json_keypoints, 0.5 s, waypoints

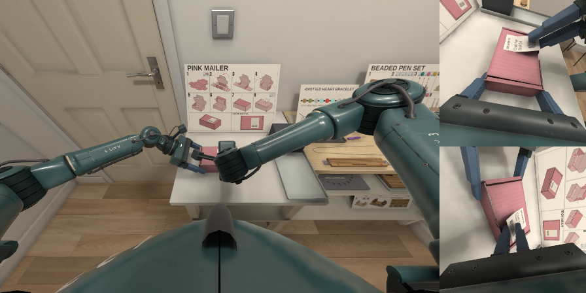R 445 -19 69, 69 3 -72, 72 2 69, 12. L 474 64 20, 0 -81 -58, -100 0 0, 92. Base. Head 0 46. Camera 110 0 474, 70 0 -72, 0 -100 0
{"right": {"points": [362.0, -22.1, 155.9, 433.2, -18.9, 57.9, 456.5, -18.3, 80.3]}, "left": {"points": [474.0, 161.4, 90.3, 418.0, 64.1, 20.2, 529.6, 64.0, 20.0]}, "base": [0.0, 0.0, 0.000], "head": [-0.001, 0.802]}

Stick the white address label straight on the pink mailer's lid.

{"right": {"points": [334.1, -23.2, 158.3, 405.3, -20.1, 60.3, 428.7, -19.4, 82.7]}, "left": {"points": [474.9, 161.5, 90.1, 420.4, 64.7, 20.1, 526.6, 63.5, 19.8]}}
